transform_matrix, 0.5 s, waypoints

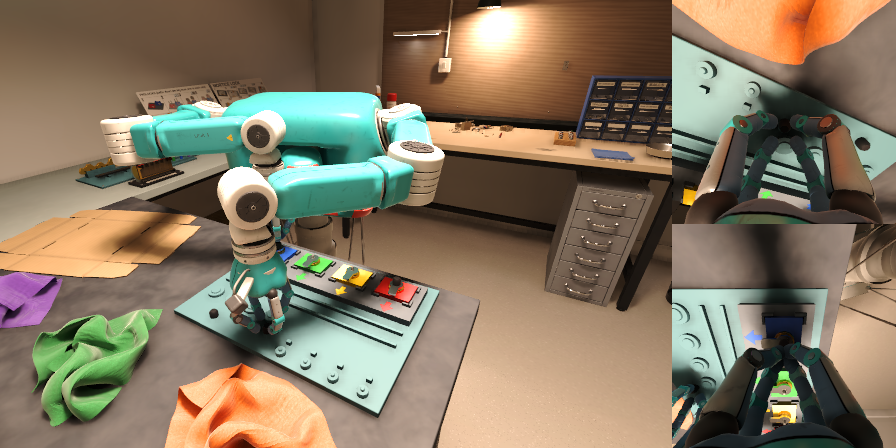R 369 40 875, 0 0 -100, -47 88 0, 0, tips 0 -6 123, 8 0 124, 0 7 124, -8 0 124. L 575 102 836, -1 0 -100, 80 -60 0, 23, tips 0 18 123, 19 0 123, 0 -18 123, -19 0 123. Base. Camera 954 319 1221, -86 -22 -46, -23 97 -3
right matrix: -0.884 -0.468 -0.002 0.369 -0.468 0.884 0.002 0.040 0.001 0.002 -1.000 0.875; gripper: 0.000; thumb: 0.000 -0.006 0.123; index: 0.008 0.000 0.124; middle: 0.000 0.007 0.124; ring: -0.008 0.000 0.124
left matrix: 0.604 0.797 -0.005 0.575 0.797 -0.604 -0.001 0.102 -0.004 -0.004 -1.000 0.836; gripper: 0.023; thumb: 0.000 0.018 0.123; index: 0.019 0.000 0.123; middle: 0.000 -0.018 0.123; ring: -0.019 0.000 0.123
base: 0.000 0.000 0.000

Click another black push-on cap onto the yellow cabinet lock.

right thumb: 0.000 -0.002 0.121; index: 0.001 0.000 0.121; middle: 0.000 0.000 0.120; ring: -0.001 0.000 0.120
left matrix: 0.604 0.797 -0.005 0.576 0.797 -0.604 0.000 0.103 -0.003 -0.004 -1.000 0.825; index: 0.020 0.000 0.123; middle: 0.000 -0.019 0.123
